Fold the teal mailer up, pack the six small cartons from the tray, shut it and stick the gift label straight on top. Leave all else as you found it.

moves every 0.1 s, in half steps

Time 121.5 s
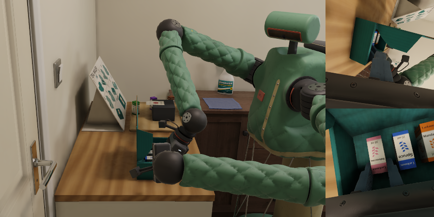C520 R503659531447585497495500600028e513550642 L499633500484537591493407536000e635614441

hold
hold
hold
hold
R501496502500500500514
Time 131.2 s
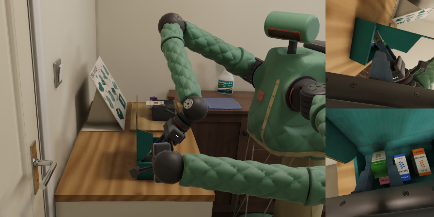C520 R497643531436577497495500600028e515543645 L499633500483537591493407536000e635614441

R529522504
R528528505
R522532505
R517532504
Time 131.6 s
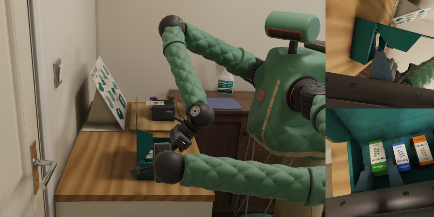C520 R503650531436576497495500600028e515546642 L499633500483537591493407536000e635614441

R510520502
hold
hold
R503496503500500500500
hold
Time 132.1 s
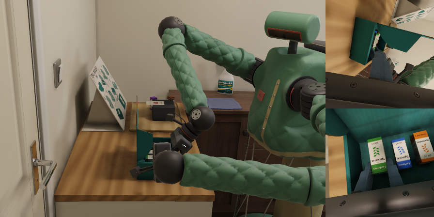C520 R504652531436576497495500600028e515547641 L499633500483537591493407536000e635614441

hold
hold
R500496503500500500514
hold
hold
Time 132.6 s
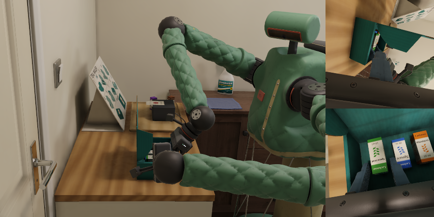C520 R503652531436576497495500600042e515547641 L499633500483537591493407536000e635614441

hold
R508490504
R524472503
R539452506499500498500
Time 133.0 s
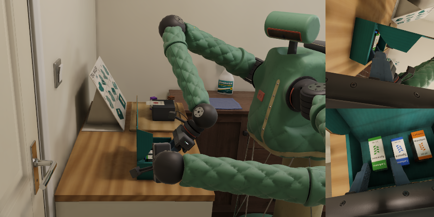C520 R507648532436576497495500600042e515545642 L499633500483537591493407536000e635614441

R553436516499502498500
R551438535497506497500
R534458565496510493500
R516478594497514490500
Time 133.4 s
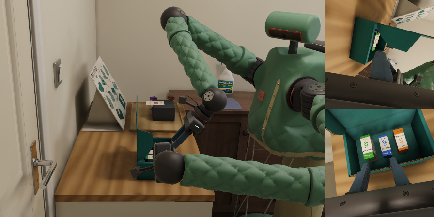C520 R515638542438579498500502600042e516538649 L499633500483537591493407536000e635614441

R504490607495516488500e476496580
R502494614495516488500e476500589
R503496615496516485500e476504596
R505496614496518485500
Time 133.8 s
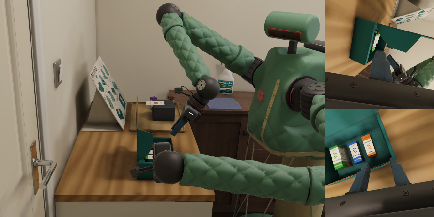C520 R516637565446584502512506599042e512535670 L499633500483537591493407536000e635614441

R503496618496518485500
R503496618495518488500
R502494617495518488500e494510610
R503494615497518487500e499512611
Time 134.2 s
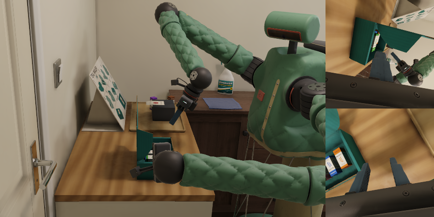C520 R516636590454589504525508596042e510535696 L499633500483537591493407536000e635614441

R502496614496518485500e502518614
R503496615494518487500e507522620
R503494612495516488500e514524619
R502494614497516487500e521528621
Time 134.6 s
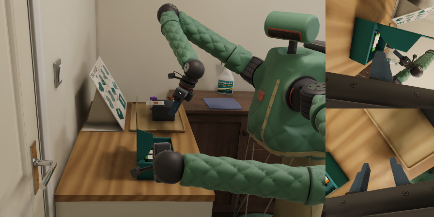C520 R516635614464593506538509592042e513538723 L499633500483537591493407536000e635614441

R503494615496518485500e528532626
R503494612494518487500e534536623
R504494610495518488500e540540621
R503494612495516488500e550544620
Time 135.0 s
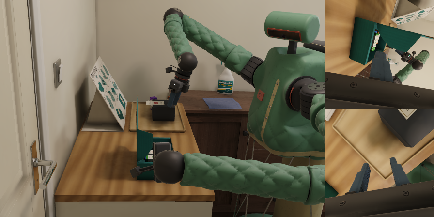C520 R517634639474596506550508586042e521545753 L499633500483537591493407536000e635614441

R505494614497516487500e556550622
R503492612497518487500e563554617
R502494611495518488500e570558611
R504494610495516488500e575564607
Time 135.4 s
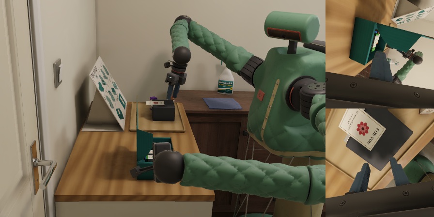C520 R517633663484599505561507579042e537557781 L499633500483537591493407536000e635614441

R504492610495516488500e580570600
R502492614496518485500e586576595
R502494614496518485500e588580585
R502494608495516488500e585578570
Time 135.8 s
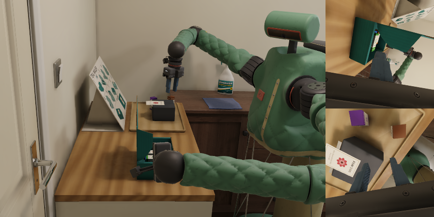C520 R517632687494600502571503570042e557574804 L499633500483537591493407536000e635614441

R503498602497516490500
R503510584498512491500
R501530551500508494500
R501538523
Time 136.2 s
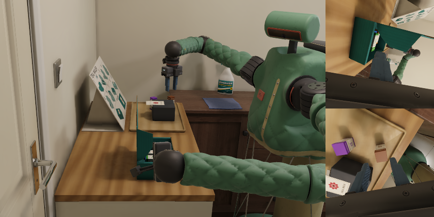C520 R518637702500600500577500564042e573590815 L499633500483537591493407536000e635614441

R500522506
R501504502500500500500
hold
hold
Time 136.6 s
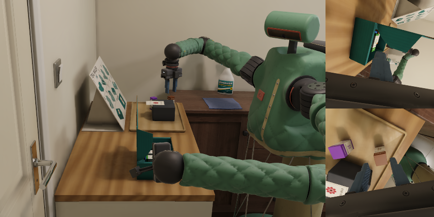C520 R518638702500600500577500564042e574591815 L499633500484537591493407536000e635614441

hold
hold
R500498500
hold
hold
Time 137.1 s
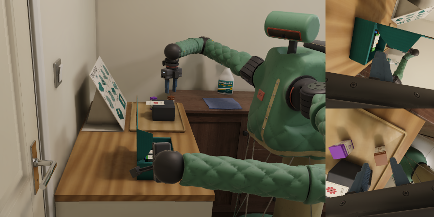C520 R517638702500600500577500564042e573591815 L499633500483537591493407536000e635614441

R501508502500502500500
R503520503
R503532503500504500500
R503538503500506500500
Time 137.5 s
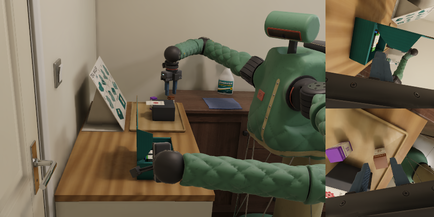C520 R517642702500600500578500563042e574593815 L499633500483537591493407536000e635614441

R501534502
R501526502
R503514500
hold
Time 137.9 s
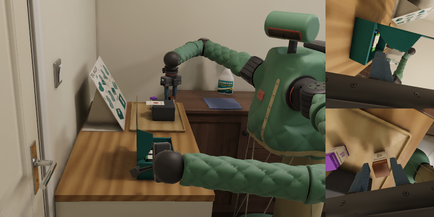C520 R517649702500600500579500561042e574594815 L499633500483537591493407536000e635614441

hold
R501498502
R501498502500500500485
hold
hold
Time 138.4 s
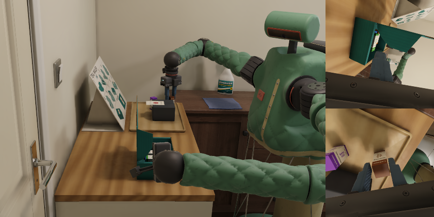C520 R517649702500600500579500561028e574594815 L499633500483537591493407536000e635614441

hold
R501494502
R501472502
R501446502
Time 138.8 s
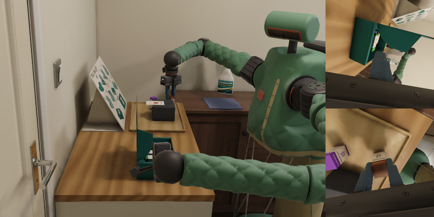C520 R517647702500600500579500561028e574594815 L499633500483537591493407536000e635614441

R503418500
R503402497
R500410482500498503500
R498434460502494506500
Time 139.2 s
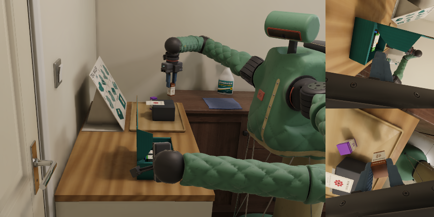C520 R517630702500600500579500561028e572589814 L499633500483537591493407536000e635614441

R495462429505488509500
R492488407506484510500e410412434
R492500397506482510500
R493500396505482512500
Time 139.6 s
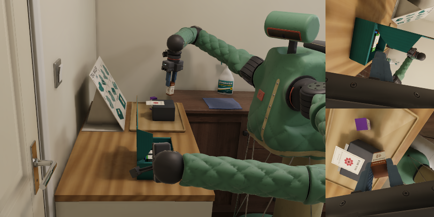C520 R516624685493600504572503569028e555572802 L499633500484537591493407536000e635614441

R493500393504480515500e405426403
R493502393504482515500e409428396
R492502394504482515500e413436388
R490500396503482513500e420444384
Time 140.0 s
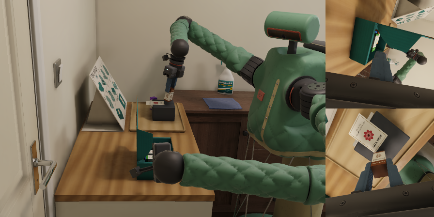C520 R514625659481598507560506579028e536557780 L499633500484537591493407536000e635614441

R490500393505480512500e422450377
R490500393504482515500e429456376
R492500397504482515500e438464377
R492502397503482513500e445468376
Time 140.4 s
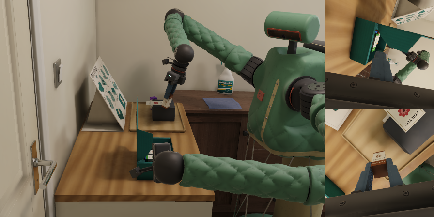C520 R512625635470595508548508587028e522545754 L499633500484537591493407536000e635614441

R490500396503482513500e451474374
R490500396506482513500e457476374
R490500393506480513500e461482370
R492498391504480515500e468488375
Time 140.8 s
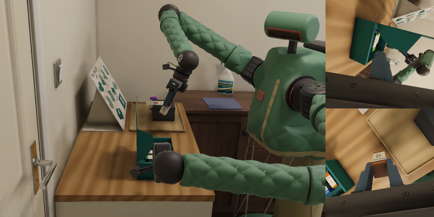C520 R509626611461592507535508593028e513539727 L499633500483537591493407536000e635614441

R492498394504482515500e475492374
R492500397504482515500e482494379
R490498393504482515500e485496377
R492498394505482512500e490500383
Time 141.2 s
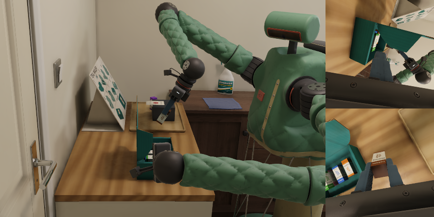C520 R507627587451587505521506598028e510536701 L499633500483537591493407536000e635614441

R492500394506480513500e494504385
R490500393504480515500e498508383
R490498396504482515500e504510390
R490498396504482515500e508512391
